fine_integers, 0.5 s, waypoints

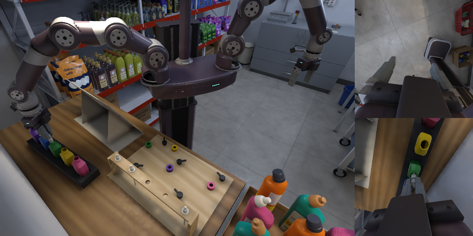R 47 -686 170, 0 2 -100, 90 -44 0, 13. L 238 497 296, 0 0 -100, 0 -100 0, 94. Base. Camera 812 -385 762, -72 29 -64, 37 93 1
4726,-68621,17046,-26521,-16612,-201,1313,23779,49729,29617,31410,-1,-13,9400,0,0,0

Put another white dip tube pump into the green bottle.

4703,-68469,14215,-26581,-16649,-127,0,23780,49814,29574,31398,0,-36,9400,-4,-4,1
